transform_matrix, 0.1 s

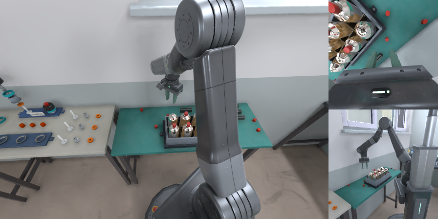R 284 468 178, 0 -1 -100, -20 98 -1, 36. Base. Camera -119 62 745, 43 50 -75, 76 -65 0
matrix: -0.980 -0.201 -0.003 0.284 -0.201 0.980 -0.009 0.468 0.005 -0.008 -1.000 0.178; gripper: 0.036
base: 0.000 0.000 0.000

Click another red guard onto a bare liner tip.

matrix: -0.974 -0.226 -0.004 0.283 -0.226 0.974 0.002 0.480 0.004 0.003 -1.000 0.132
